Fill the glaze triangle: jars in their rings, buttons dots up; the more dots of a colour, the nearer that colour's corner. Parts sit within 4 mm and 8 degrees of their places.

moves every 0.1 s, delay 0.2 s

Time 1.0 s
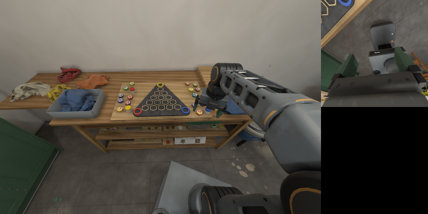C550 R553601328500600501593500463094e549538244

hold
B500500503
B500500511
B500500523
B500500534
R499500500 B500500544
B501500553
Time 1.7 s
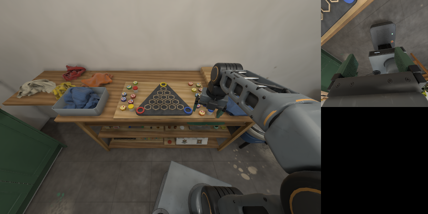C550 R553601328500600501593501463094e549538244

B501500560
B500500566
B500500571
B501500576
B501500578
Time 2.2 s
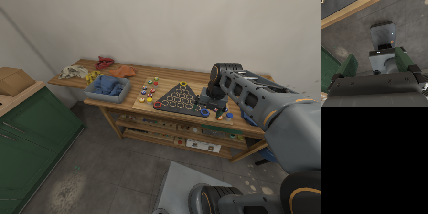C550 R553601328500600501593500463094e549538244

R500500500 B501500578
B500500576
B500500574
B501500570
B501500564
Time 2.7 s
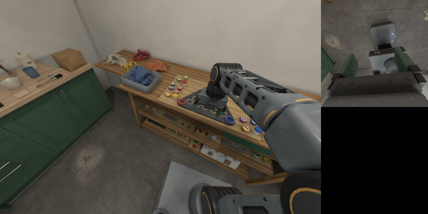C550 R553601328500600501593500463094e549538244

B500500556
B500500547
B500500538
B500500528
B500500517
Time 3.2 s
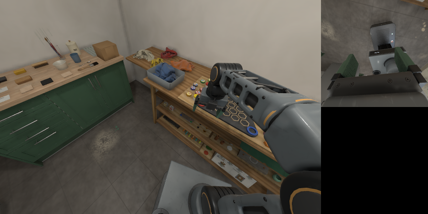C550 R553601328500600501593500463094e549538244

R501500500 B501500508
B509500510
B523500524
B537501542
B547502556
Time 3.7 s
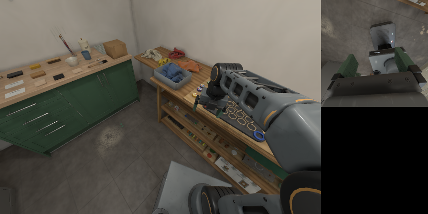C550 R553600328500600501593501463094e549538245

R499500500 B553503562
B554503562
B549503555
B539502544
B526501527
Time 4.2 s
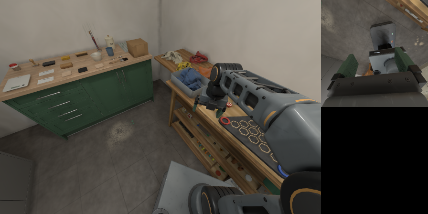C550 R553601328500600501593500463094e549538244

R500499499 B511501509
R501499499 B504500494
B506500481
B512500469
B517500458
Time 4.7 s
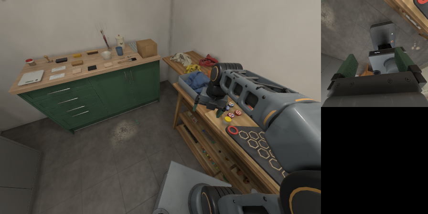C550 R553600328500600501593500463094e549538245

R501500500 B521499447
B524499438
B527499432
R501500500 B529498428
B531498423
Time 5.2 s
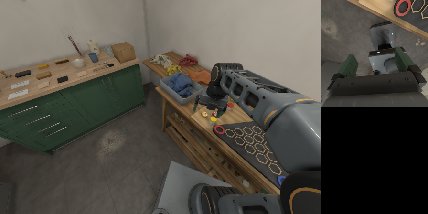C550 R553601328500600501593500463094e549538244

B531498423
B530498425
B529498428
B526498435
B523499444
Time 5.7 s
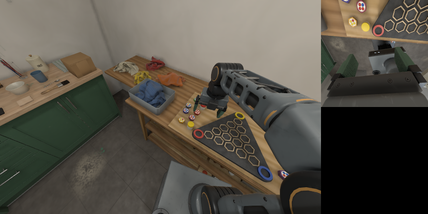C550 R553601328500600501593500463094e549538244

B519499454
R499500499 B515499464
B510499475
B505500488
R499500500
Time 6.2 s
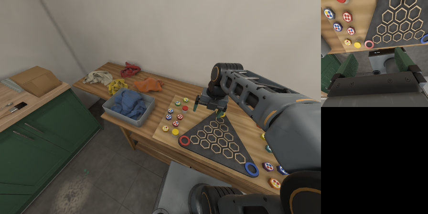C550 R553601328500600501593501463094e549538244

hold
hold
R500500500
hold
hold
hold
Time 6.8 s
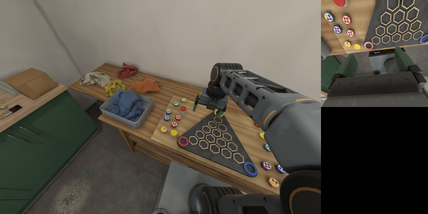C550 R553601328500600501593500463094e549538244

R493503500500500500462
R485508499
R475519499
R467531498
R463538498
R463540498
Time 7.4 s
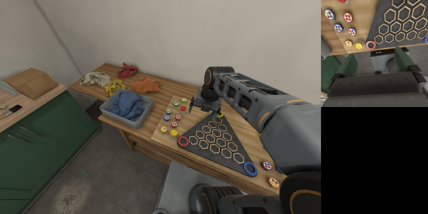C550 R544607328500600501593500463088e549538246

R464542498
R466543498500500500500
R471541499
R476536499
R485526499
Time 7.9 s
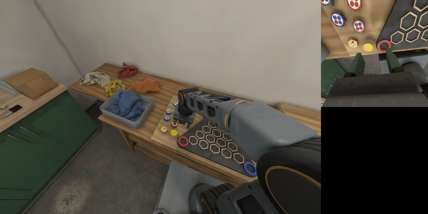C550 R525630327501600500593499463056e545539257

R493517499
R498508500
hold
hold
R500500500
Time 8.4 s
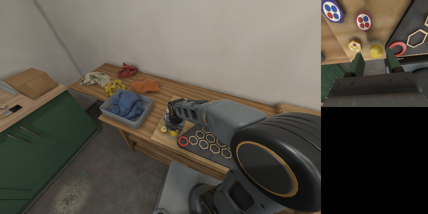C550 R519640326500600500593500463056e543540263

hold
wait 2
R501507497
R502514494499500500500
R502519496
R501520499500500500478
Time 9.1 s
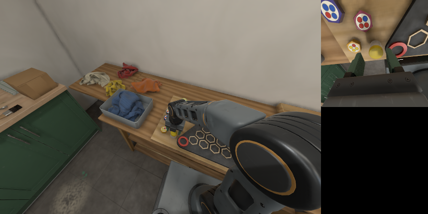C550 R519644325500600500593500463056e542540264

R500514500
hold
R500501499
hold
hold
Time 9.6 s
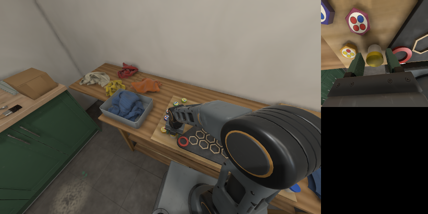C550 R519650325500600500593500463048e541541267

hold
hold
R500500500500500500494
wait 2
R501492500
R503484501
R511474506
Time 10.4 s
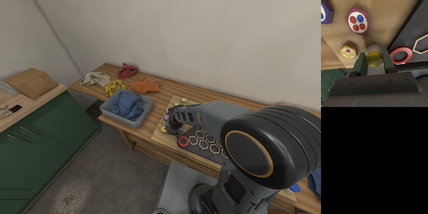C550 R520648325500600500593500463038e541541266

R521467511
R532469516
R539476518500500500500
R543483521
R544488522
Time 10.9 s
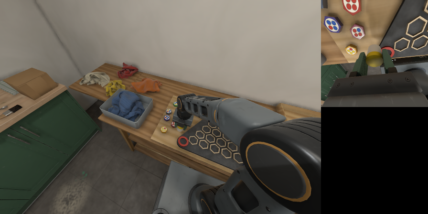C550 R533633331499600500593500463038e546539260

R545492522
R546495522
R547498523
R546500523
R546502523500500500500
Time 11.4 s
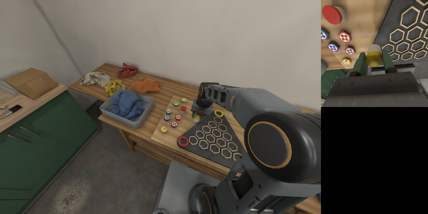C550 R558629343500600500593500463038e552541268

R546504522
R546506522
R546507523
R545510522
R544514522
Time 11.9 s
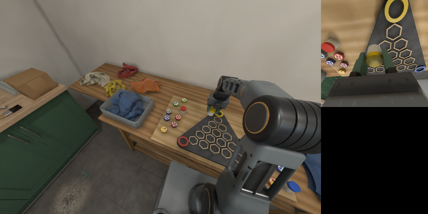C550 R584631355499600499593501463038e561548281

R538517519
R530518515
R517516509
R506514504
R501508501
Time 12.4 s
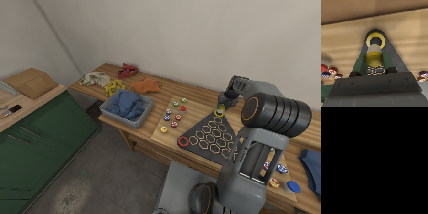C550 R602639364499600499593500463038e571558292

hold
hold
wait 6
R500501500
R501503500
R501505500
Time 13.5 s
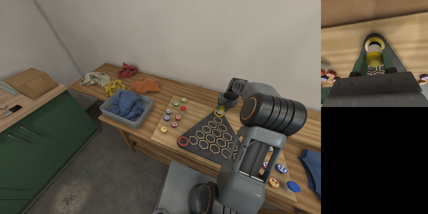C550 R602641364500600500593500463038e571559293

R501506500
R500506500
R500505500
R500505500
R500505500
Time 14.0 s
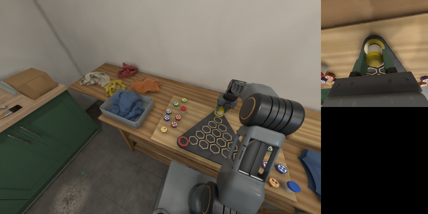C550 R603644364500600500593500463038e572560294

R500505500
hold
R500500500500500500511
R500500500
hold
hold
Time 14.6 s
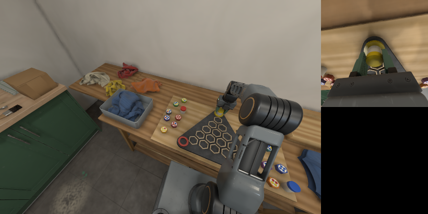C550 R603646365500600500593500463038e572560295

hold
hold
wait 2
R500492500
R498483500
R487476501
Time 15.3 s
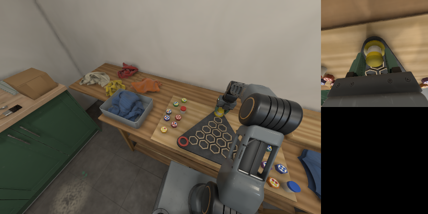C550 R603646364500600500593500463049e572560294

R474474503
R461478505
R452486505500500500506
R448493506
R447497506
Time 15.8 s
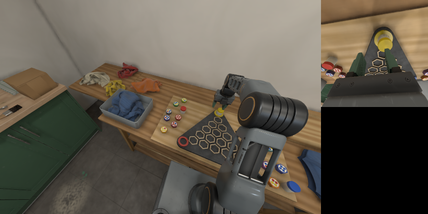C550 R589634366500600500593500463049e563554290

R448500506
R447503505
R448507506500500500500
R449510506
R456514505
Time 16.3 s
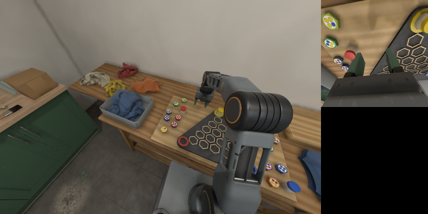C550 R560633369500600500593500463055e552553291

R465517504
R479517503
R491513501
R497507500
hold
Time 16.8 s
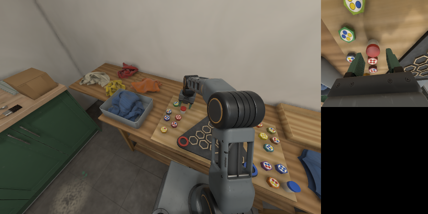C550 R541642372500600500593500463055e546556295

hold
hold
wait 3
R501507500
R501515499
R501516500
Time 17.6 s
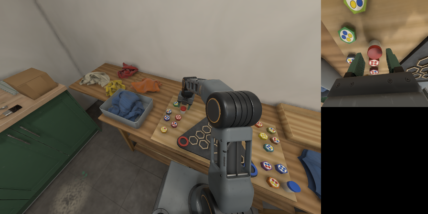C550 R540643372500600500593500463055e546557296

R500512500500500500478
R500507500
hold
hold
R500500499
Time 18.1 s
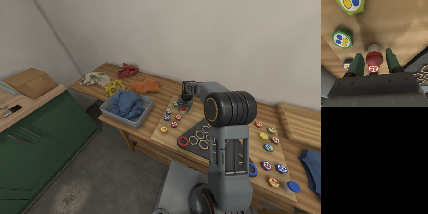C550 R541649372500600500593500463053e546559298

hold
hold
R500500500500500500493
R500500500500500500504
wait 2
R500493499
R499485495
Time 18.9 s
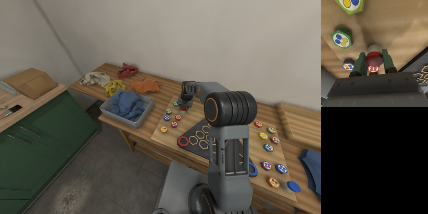C550 R541649371500600500593500463038e546558298

R498477483
R496473470
R495475460
R495480455
R494484453
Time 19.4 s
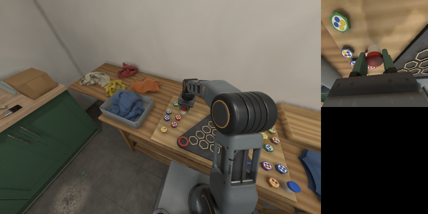C550 R539638360500600500593500463038e546549285

R493488451
R493492450
R494496450
R494502449
R494508451
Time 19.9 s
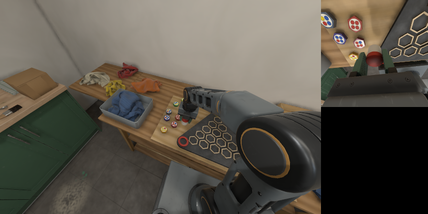C550 R535632333500600501593500463038e547539260

R495516462
R496522473
R498520486
R499514494
R500507499
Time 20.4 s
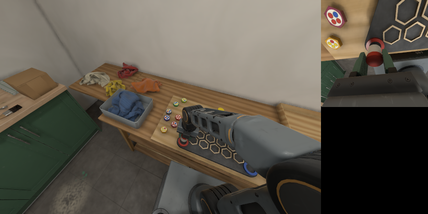C550 R533641314500600500593500463038e548538250

hold
hold
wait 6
R501501500
R501503500
R501505501
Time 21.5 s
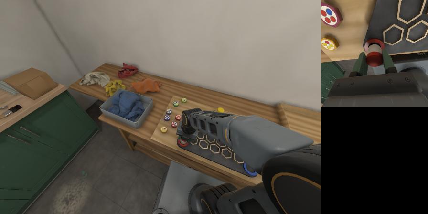C550 R533643314500600500593500463038e548538251

R500505501
R500505500
R500505499
R500504500
R500502500
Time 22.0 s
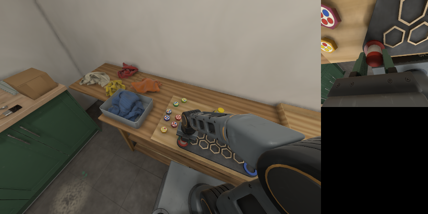C550 R533645314500600500593500463038e547538254

R500500500500500500510
hold
R500500500
hold
hold
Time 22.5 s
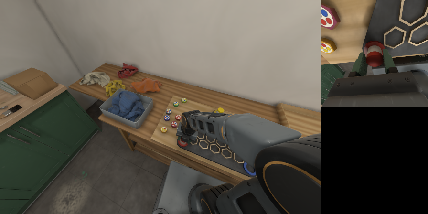C550 R533646314500600500593500463048e547538254

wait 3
R500492500
R502483500
R514478498
R528478497
R541482495
